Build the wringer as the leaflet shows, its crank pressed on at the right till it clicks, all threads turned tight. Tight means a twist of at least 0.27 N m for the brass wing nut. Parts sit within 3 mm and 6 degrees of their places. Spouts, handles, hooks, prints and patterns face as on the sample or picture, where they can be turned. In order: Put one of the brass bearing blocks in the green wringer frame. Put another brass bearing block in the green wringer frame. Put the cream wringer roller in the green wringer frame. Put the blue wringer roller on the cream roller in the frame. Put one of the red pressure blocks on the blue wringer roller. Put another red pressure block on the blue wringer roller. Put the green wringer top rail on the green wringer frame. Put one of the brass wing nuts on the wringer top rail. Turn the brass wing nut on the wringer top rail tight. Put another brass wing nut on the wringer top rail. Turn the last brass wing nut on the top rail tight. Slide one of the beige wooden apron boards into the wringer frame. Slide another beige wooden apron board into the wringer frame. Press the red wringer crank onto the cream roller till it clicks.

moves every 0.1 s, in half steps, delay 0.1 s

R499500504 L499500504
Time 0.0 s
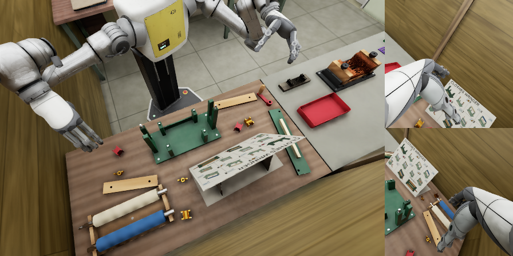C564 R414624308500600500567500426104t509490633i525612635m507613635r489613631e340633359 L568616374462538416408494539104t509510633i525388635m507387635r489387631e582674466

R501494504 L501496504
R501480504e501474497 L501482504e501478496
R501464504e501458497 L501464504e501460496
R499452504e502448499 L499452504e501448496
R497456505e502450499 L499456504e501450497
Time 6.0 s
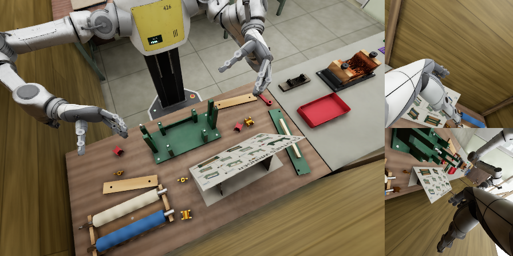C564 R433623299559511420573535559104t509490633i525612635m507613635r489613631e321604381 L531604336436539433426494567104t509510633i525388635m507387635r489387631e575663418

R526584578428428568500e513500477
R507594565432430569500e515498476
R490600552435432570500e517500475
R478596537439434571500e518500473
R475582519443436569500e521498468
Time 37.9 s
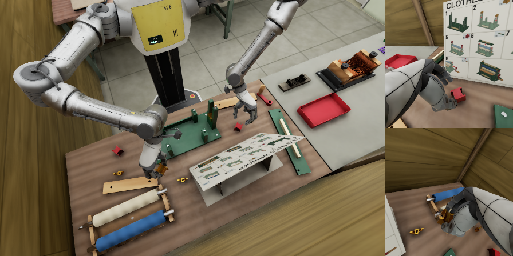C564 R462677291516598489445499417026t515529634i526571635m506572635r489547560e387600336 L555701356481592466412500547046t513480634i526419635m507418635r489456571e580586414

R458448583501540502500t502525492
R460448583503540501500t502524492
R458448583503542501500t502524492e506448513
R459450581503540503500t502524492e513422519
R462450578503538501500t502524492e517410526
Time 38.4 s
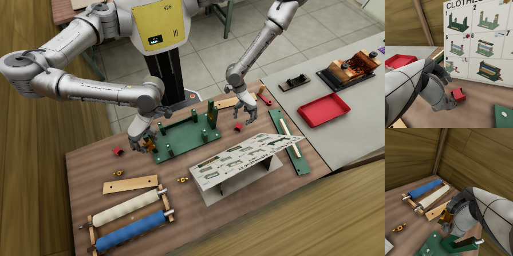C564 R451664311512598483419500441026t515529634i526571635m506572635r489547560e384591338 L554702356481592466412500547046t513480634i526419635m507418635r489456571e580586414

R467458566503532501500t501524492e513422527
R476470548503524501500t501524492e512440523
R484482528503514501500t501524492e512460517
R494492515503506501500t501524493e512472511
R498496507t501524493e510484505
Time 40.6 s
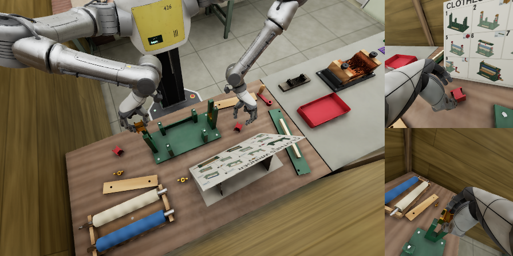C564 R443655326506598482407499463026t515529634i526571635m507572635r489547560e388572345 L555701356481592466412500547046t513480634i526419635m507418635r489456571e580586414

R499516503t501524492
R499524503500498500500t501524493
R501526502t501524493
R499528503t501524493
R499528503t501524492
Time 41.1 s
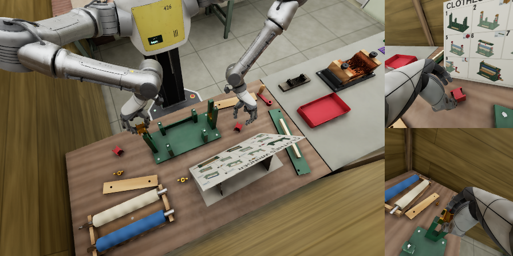C564 R444659326506598482407499463026t515529634i526571635m507572635r489547560e389574343 L555701356482592466412500547046t513480634i526419635m507418635r489456571e580586414

R499526503t501524492
R499524503t501524492
R499514503t501524492
R499506503t501524492
Rt501524492
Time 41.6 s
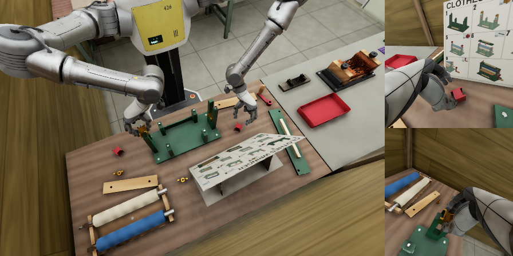C564 R443665326506598482407499463026t515529634i526571635m507572635r489547560e390578342 L555702356481592466412500547046t513480634i526419635m507418635r489456571e580586414

Rt500524493
R501502502t500522493i499487496
R501512502t500519495i499489497m499492497
R501526502497500499500t499516496i499490498m499493498
R499532504492500494500t499515496i499491497m500494498
R498532507482500491500t499514497i499492498m500495499
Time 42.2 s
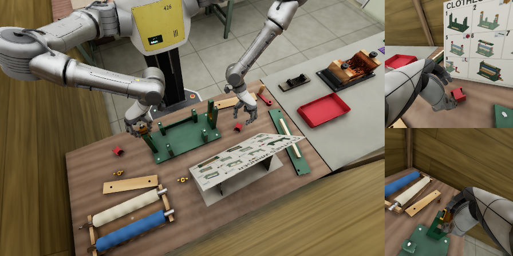C564 R444668326507598481407499463027t515528634i526571635m506572635r489547560e391579341 L555701356481592466412500547046t513480634i526419635m507418635r489456571e580586414

R496526508473500490500t499513497
R496522508468500487500t499512497i499493498m500496498
R496522508466500486500t499512497m500496499e522508495
R497522509466500486500t499512497m500497499
R497522509466500486500t499512497
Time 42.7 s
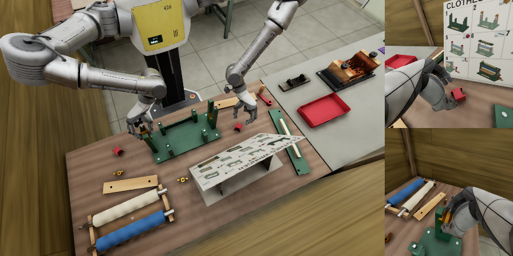C564 R443674326516590460407500463027t515528634i526571635m507572634r489547560e394583339 L555701356482592466412500547046t513480634i526419635m507418635r489456571e580586414

R499524509466500486500t499512497
R498530507470500487500t499511497
R498536507478500490500t499511497
R499544504488500496500t499511497
R499550503t499511498
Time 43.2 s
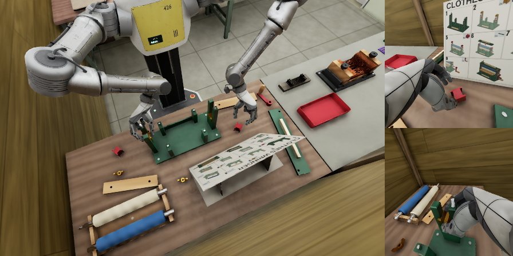C564 R443681327526574438407501462028t515528634i527571635m507572634r489547560e402591336 L555701356482592466412500547046t513480634i526419635m507418635r489456571e580586414

R499548503t499511498
R499542503t499511498
R499530503t499511497
R499522503t500508499i499495499m500498500
Rt500503500i500498500m500499500
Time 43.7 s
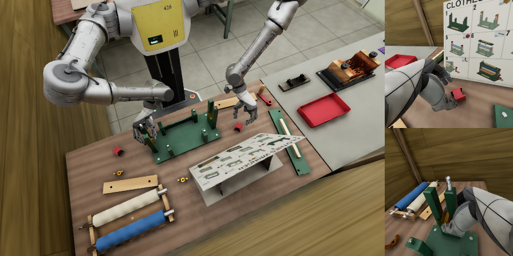C564 R443691326526573437407500463028t515528634i527571635m507572635r489547560e406601334 L555702356481592466412500547046t513480634i526419635m507418635r489456571e580586414

Rt500499500i500501500m500501500
R499502503
Ri500501500m500501500
Rt500499500i500501500m500501500
Rt500497500i500503500m500503500
Rt499494500i500507500m500507500r500499503
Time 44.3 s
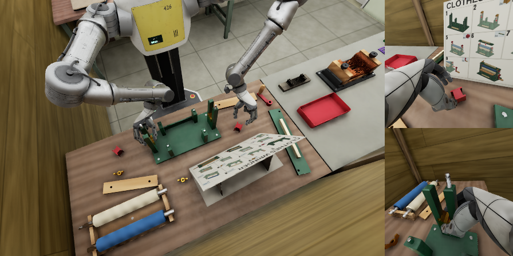C564 R443692327526573437407500462032t514526634i527574636m507574635r489547560e406602334 L555702356481592466412500547046t513480634i526419635m507418635r489456571e580586414

Ri499506500r500497507
Rm500503501r500497507
Rt500499500r500498506
Rr500499504
Rr500500503
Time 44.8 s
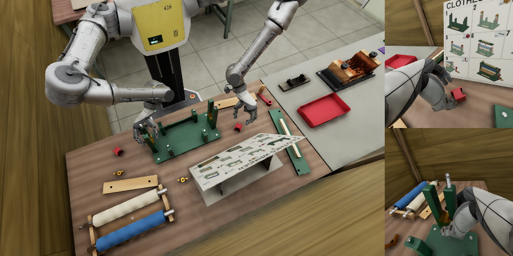C564 R443692327526573437407500462044t514520634i526580636m507581636r489543569e406602334 L555702356481592466412500547046t513480634i526419635m507418635r489456571e580586414

hold
hold
R496492512
R491478524t500501500e501478504
R485462537e516452510
R480448547e520436515
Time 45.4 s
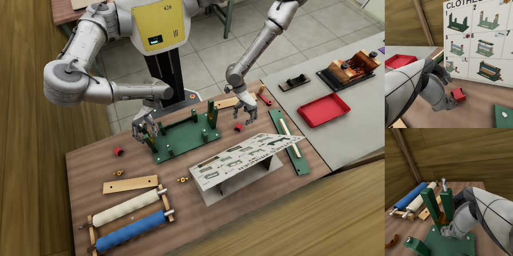C564 R442689330526573437407500462043t514521634i526580636m507580636r489544571e406600334 L555702356481592466412500547046t513480634i526419635m507418635r489456571e580586414

R480436549e521420520
R481432544500502500500e516418524
R485442532e515424527
R489460523e514438525
R494480513e509460516
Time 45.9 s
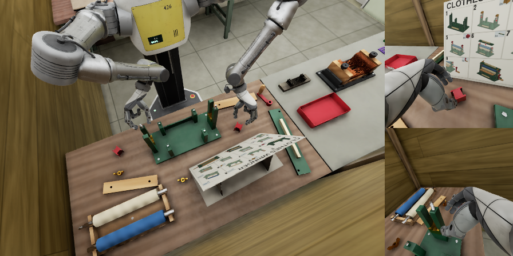C564 R438674340526573437407501463043t514521634i526580636m507580636r489544571e411583339 L555702356481592466412500547046t513480634i526419635m507418635r489456571e580586414

hold
hold
hold
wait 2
Rt499497500i500505501m500502500r500500501
Rt498487501i500515502m500510501r500498514
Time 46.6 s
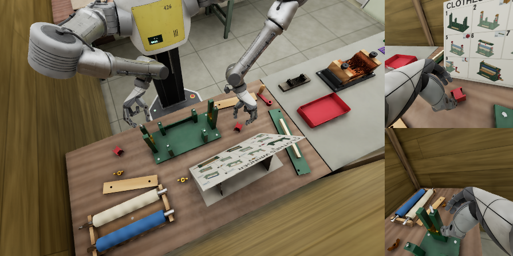C564 R437672340526573437407501463043t514521634i526580636m507580636r489544571e413578341 L555702356481592466412500547046t513480634i526419635m507418635r489456571e580586414

Rt496477501i499523501m500521501r499513543
Rt496474499i499522499m500525500r498546556
Rt497482497i499516497m500521498r499563541
Rr501549514
Rr501525500
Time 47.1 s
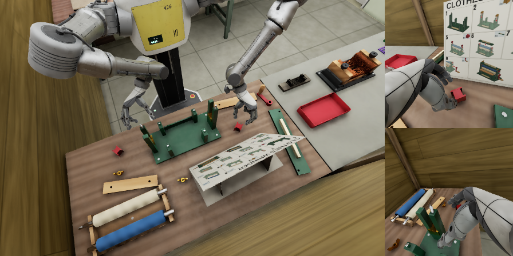C564 R437672340526573437407500463099t509493634i525609636m507608636r488585632e413578341 L555702356481592466412500547046t513480634i526419635m507418635r489456571e580586414

Rr501512498
R498502501t501505501i500497501m500498501r500500499 L501500502
R489502493502494506500t501508501i500493501m500494501r500493500 L508492506e518500522
R476502485506488511500t502510500i500491500m500491500r500489500 L521482512e536500545
R463502476508482518500t502510500i500490499m500490499r500489500 L538468521e551496572
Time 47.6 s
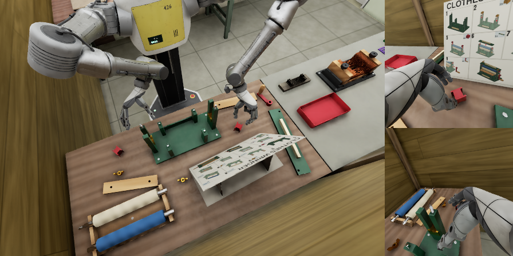C564 R437672340526573437407500463102t509493634i525610635m507611636r489608631e412578341 L555701356481592466412500547046t513480634i526419635m507418635r489456571e581586415

R452502469512478523500t502510500i500491499m500489499r500489500 L555456526e552482586
R449504460511474526500t501505500i500490500m500489500r500495500 L562450530e546474594
R449506454511474526500t501505500i500494500m500495500r500496500 L560452529e539478594
R451510447509474527500t501505500i500496500m500495500e415484517 L547462522e527484575
R453512442507472527500i500498500m500499500e400504516 L532474515
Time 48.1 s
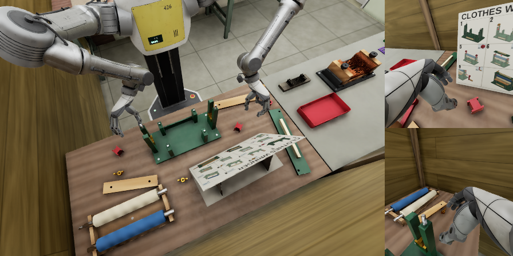C564 R426674331521584450419487443070t511507634i525593635m507594635r489593631e396570344 L569690362482592466412500547046t513480634i526419635m507418635r489456571e593582437

R455518435505472528500t500501500e397520513 L515488506
R458520430502472527500t500501500m500499500e399526514
R463520426499470523500e411530517
R469522424499468521500e420534518 L499502503
R474524422497466522500e425538516
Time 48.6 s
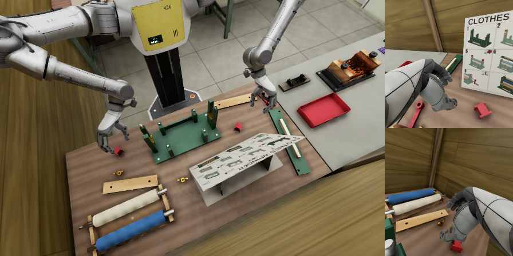C564 R415678314512590458440473424064t512511634i524591635m507592635r489592631e372575348 L573687364481592466412500547046t513480634i526419635m507418635r489456571e595580443

R478524419496466520500e435540515
R481526418495466516500e443542512
R487528416494464515500e453544511
R494528418494464513500e462546506
R502528423493464511500e464552506
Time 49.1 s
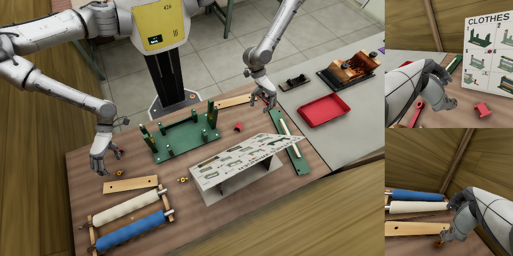C564 R409684293509591460471463411064t512511634i524591635m507591635r489592631e356585352 L573686364481592466412500547046t513480634i526419635m507418635r489456571e595580443

R509524438494468508500e444574514
R509520451496474506500e435594521
R503514457496478506500e444586523
R508516453496476506500e473566509
R520520445496468506500e498548494
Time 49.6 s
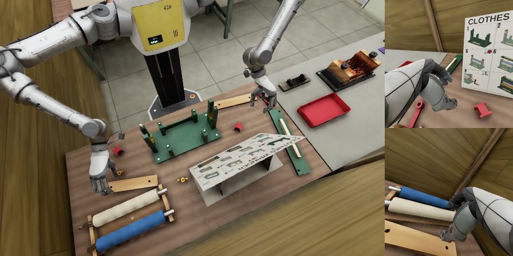C564 R411690278511591460499459409063t512511634i524591635m507591635r489592631e344603355 L573686364482592466412500547046t513480634i526419635m507418635r489456571e595580443

R531524441496464508500e517534482
R539526445499462509500e526532477
R537520454499468509500e530526475
R530514469497476505500e529516478
R522508482499484503500e520512485
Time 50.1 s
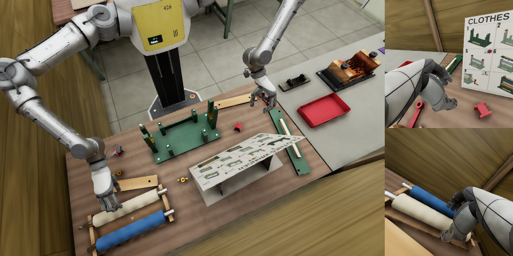C564 R417696264514591462529460413063t512511634i524591635m507591635r489592631e347612352 L573687364482592466412500547046t513480634i526419635m507418635r489456571e595580443

R513506494
R506502498
hold
hold
hold
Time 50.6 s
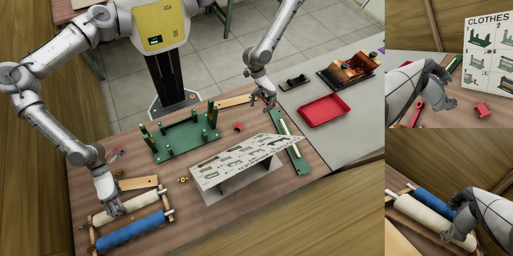C564 R420697261516591463535460416063t512511634i524591635m507591635r489592631e349614350 L573686364482592466412500547046t513480634i526419635m507418635r489456571e595580443

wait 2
R502512499
R504522494e508526493
R507534489e510540492
R506540487e514544491
R506542485e515548493
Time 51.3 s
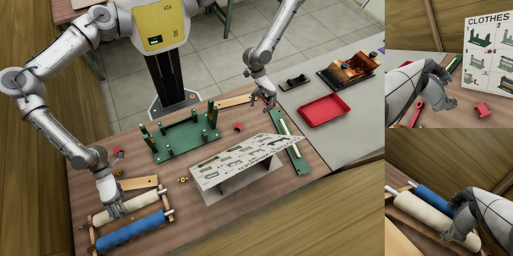C564 R421702259516592463535460415063t512511634i524591635m507591635r489592631e350619349 L573686364482592466412500547046t513480634i526419635m507418635r489456571e595580443

R508540485498498501500e513548496
R506534487e515540495
R504532494e516532492
R503514497e508516497
Re506508498
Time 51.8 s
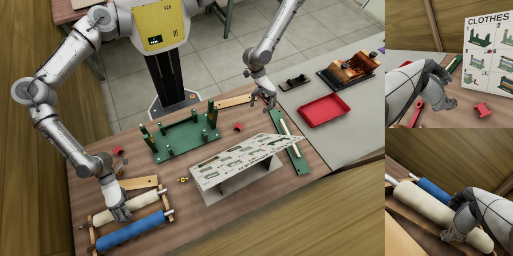C564 R423710255516591463536460416063t512512634i524591635m507591635r489592631e353629348 L573686364482592466412500547046t513480634i526419635m507418635r489456571e595580443

Rt500503500i500496500m500497500r500497500
R502506499t501505500i500495500m500495500r500495500
Ri500495500m500495500r500495500
R500504500t501504500i500495500m500495500r500495500
Rt500503500i500495500m500495500r500495500
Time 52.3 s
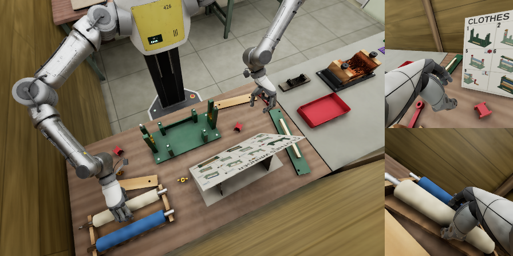C564 R423711255516592463536460416052t513517633i524585635m507586635r489587631e353630348 L573687364481592466412500547046t513480634i526419635m507418635r489456571e595580443

Rt500498500i500495500m500495500r500495500
Ri500495500m500495500r500495500
Ri500496500m500495500r500495500
Rt500498501i500496500m500495500r500495500
Ri500496500m500495500r500495500
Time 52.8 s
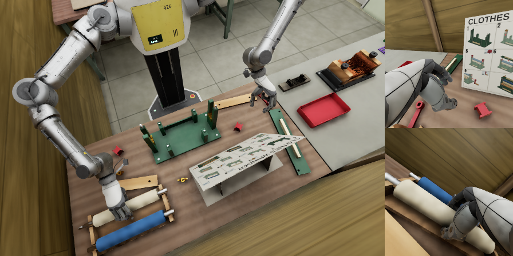C564 R423711255516591463536460416044t513517633i524578635m507578635r489578631e353630348 L573687364482592466412500547046t513480634i526419635m507418635r489456571e595580443

Ri500499500m500500501r500499500
Rt501516498i500493499m500497499r500498499
Rt503532493i499485496m500492497r500495499
Rt504543486i498478493m499488495r500493498
Rt504541487i498478493e502506499
Rt504542485i498476492m499486495
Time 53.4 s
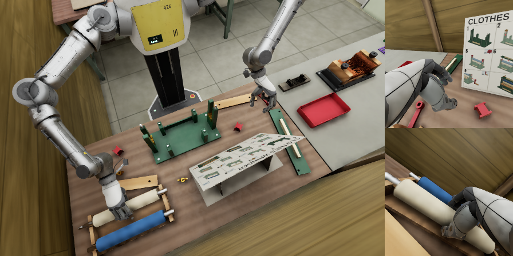C564 R423711255516591463536460416039t514521634i525575635m506576635r489577631e353630348 L573687364482592466412500547046t513480634i526419635m507418635r489456571e595580443

R499494503t504542485m500486496e500506500
R499486503t504542485e498498501
R501470502t504542485e494490502
R501454502t504543485
R501446504t504543485
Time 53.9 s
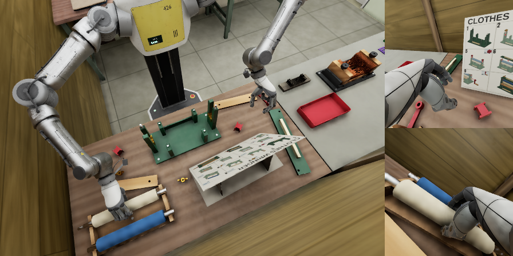C564 R423709255516592463536460416039t514520634i525574635m507575635r489577631e352631349 L573687363482592466412500547046t513480634i526419635m507418635r489456571e595580443

R501448508t504543485r500494499
R503462508t504543485
Rt504543485
Rt504543485
Rt504543485
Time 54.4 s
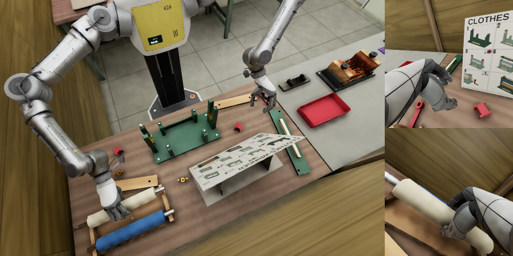C564 R423701255516591463536459416039t514520634i525574635m507575635r489577631e350626350 L573686364482592466412500547046t513480634i526419635m507418635r489456571e595580443

Rt504543485
Rt504543485
Rt504543485
R503490508t504543485
Rt504543485
Rt504543485
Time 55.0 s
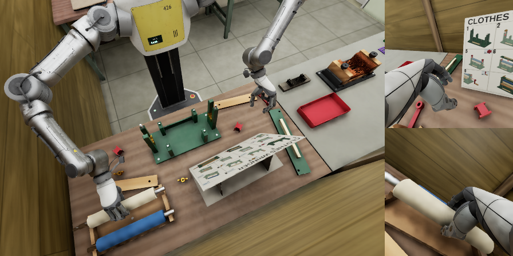C564 R423701255516591463536459416039t514520634i525574635m507575635r489577631e350626350 L573686364482592466412500547046t513480634i526419635m507418635r489456571e595580443

Rt504543485
Rt504543485
R503492508t504543485
R507480515t504543485
R514466523t504543485
R523446537t504543485
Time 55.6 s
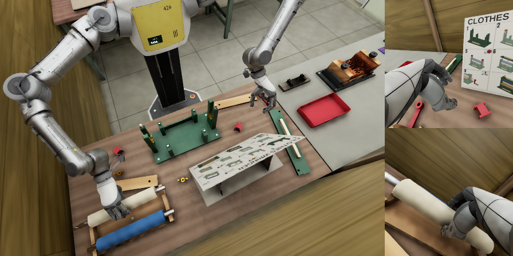C564 R424699256516591463536459416039t514520634i525574635m507575635r489577631e349625350 L573687364482592466412500547046t513480634i526419635m507418635r489456571e595580443

R534432552501500502500t504543485
R543424566t504544485
R547424573499500503500t504543485
R550428576t504543484
R553434577t504543484
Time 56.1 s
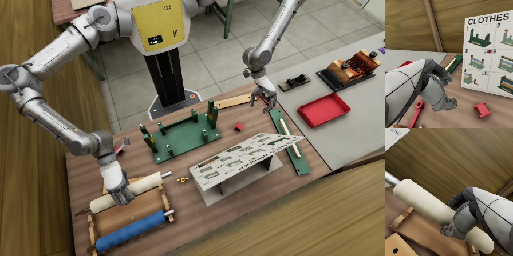C564 R433683270515591462536459416039t513520634i525574635m507575635r489577631e345618353 L573687364482592466412500547046t513480634i526419635m507418635r489456571e595580443

R554438581t504544485
R555442585501500502500t504543485
R556448587t504544485
R558452588t504544485
R560458588t504544485
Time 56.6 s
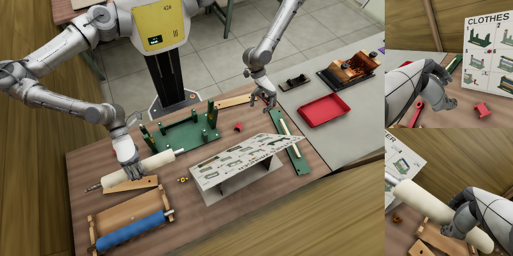C564 R446670290515591462536459416039t513520634i525574635m507575635r489577631e346614352 L573687364482592466412500547046t513480634i526419635m507418635r489456571e595580443

R561460589501500502500t504544485
R562466591t504544485
R562468591t504544485i497478493
R562474593t504544485
R562478593t504544485
